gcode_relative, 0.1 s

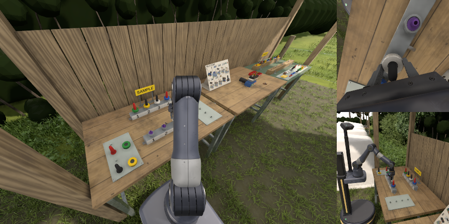R 500 -282 957, -1 0 -100, 72 69 0, 55. Base. Camera 11 107 1579, 62 -41 -67, -55 -84 0

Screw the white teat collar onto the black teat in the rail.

G91 G1 X0.0 Y-0.1 Z-2.7 A0.0 B0.0 C0.0 S46.4
